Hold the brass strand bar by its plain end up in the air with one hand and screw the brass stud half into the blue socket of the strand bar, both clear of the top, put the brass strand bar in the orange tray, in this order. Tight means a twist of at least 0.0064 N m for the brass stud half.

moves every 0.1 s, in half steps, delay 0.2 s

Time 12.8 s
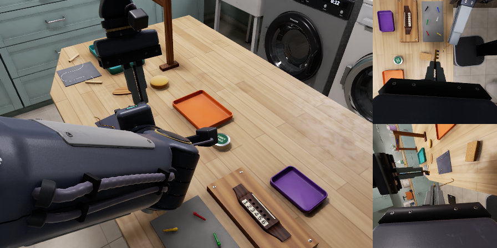C541 R474590351469550581523587456004e462508254 L477589368517593467411500455004e397514358

R501498519
R502498508
hold
hold
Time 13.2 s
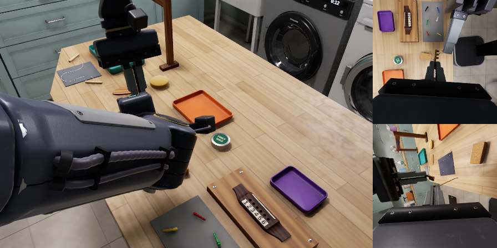C541 R475590357469550581522587455004e463510258 L477589368517593467411500455004e397514358

hold
hold
hold
L498500499
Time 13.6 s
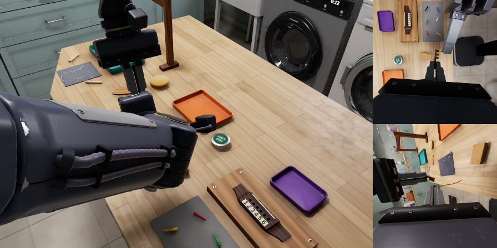C541 R475590357469550581522587456004e463510258 L477589368517593467411500455004e397514358

hold
hold
hold
L498498499
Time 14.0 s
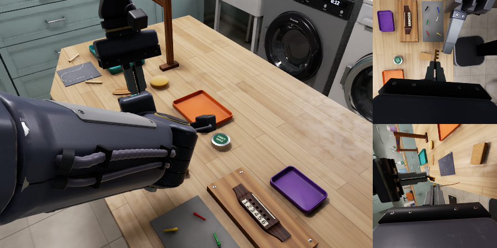C541 R475590357469550581522587456004e463510258 L477590368517593467411500455004e397514358

hold
hold
R498500499
hold
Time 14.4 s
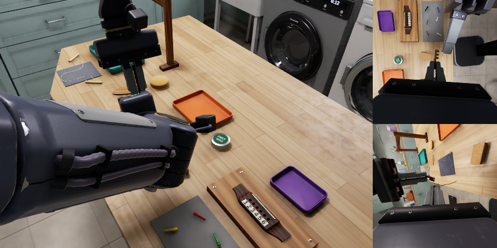C541 R475590357469550581522587456004e463510258 L477590368517593467411500455004e397514358

hold
hold
hold
R500498500
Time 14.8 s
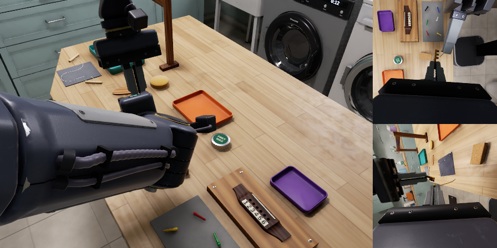C541 R475591357469550581522587456004e463510258 L477590368517593467411500455004e397514358

R501496503
R503498504
R502498501
R503498499
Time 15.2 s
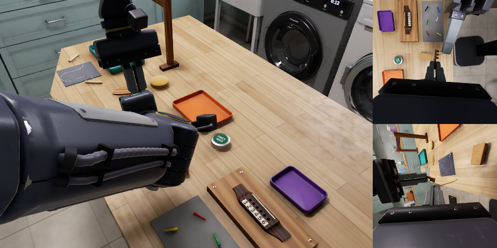C541 R475590358469550581522587456004e463510259 L477590368517593467411500455004e397514358

R503498499
R502500501
R502500501
R502498501
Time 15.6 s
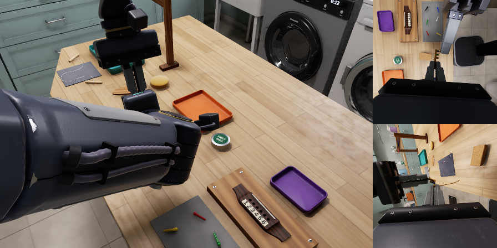C541 R476590358469550581522587456004e463510259 L477590368517593467411500455004e397514358

hold
L497498498
hold
R500500500502500501500
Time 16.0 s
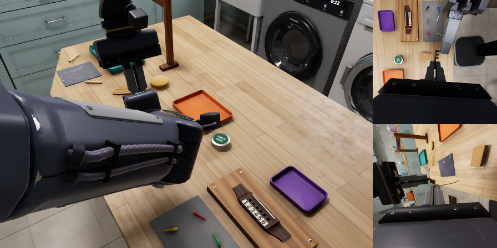C541 R476590358469550581523587456004e464510259 L477590369517593467411500454004e397514358

R500500500510500506500 L497502498489502496500
R501500498524500511500 L497508498476502489500
R500500500531500515500 L497510496469500485500
R500498500532502516500 L497508496468500484500
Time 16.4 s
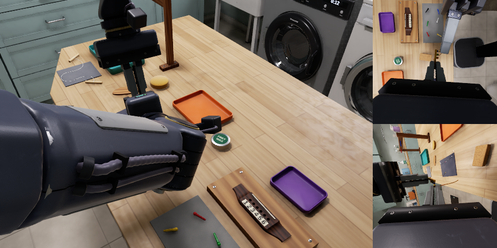C541 R476590358467544583520590460004e465511259 L477590369519591462411500455004e397515360

R499496497532502516500 L497508496466502483500
R499498497530500517500 L497508494469502482500
R498498499530500517500 L498508495469502482500
R501498498531502515500 L498506495469502485500
